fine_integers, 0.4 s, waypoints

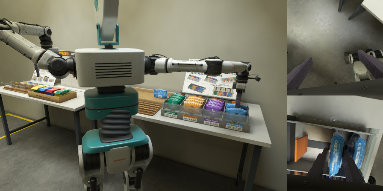R -58 -775 110, 0 0 -100, -72 70 0, 40. L 396 331 292, 0 0 -100, 0 -100 0, 128. Base. Camera -926 147 531, 90 -31 -30, -32 -95 2
-5771,-77531,11008,-12258,28906,35,3985,39610,33133,29162,31413,18,10,12800,0,0,0

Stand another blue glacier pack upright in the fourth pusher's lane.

-5741,-77492,9961,-12145,28973,-85,3791,39611,33137,29153,31416,19,12,12800,-3,6,2
